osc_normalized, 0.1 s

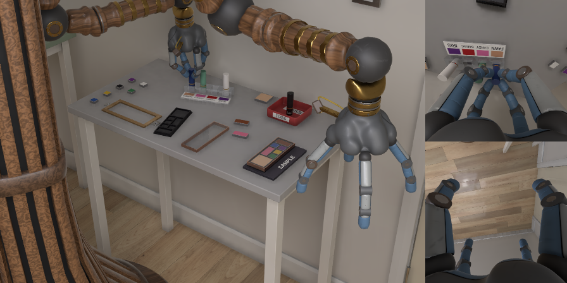R 494 -579 237, 3 0 -100, 88 -48 3, 195, tips 0 -110 179, 109 0 179, 0 109 179, -109 0 179. L 540 355 79, 13 11 -99, -99 -7 -14, 18, tips 0 19 179, 20 0 179, 1 -19 179, -18 0 178. Camera -215 -1402 1017, 36 76 -54, 90 -44 -2

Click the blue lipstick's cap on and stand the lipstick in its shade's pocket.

[0.000, 0.000, 0.000, 0.000, 0.000, 0.000, -1.00, 0.000, 0.000, 0.000, 0.000, 0.000, 0.000, 0.000, 0.000, 0.000, 0.000, 0.000, 0.000, 0.000, 0.000, 0.000, 0.000, 0.000, 0.000, 0.78, 0.000, 0.015, 0.001, 0.009, 0.000, -0.002, 0.000, -0.009, -0.002, -0.009, 0.000, -0.002]
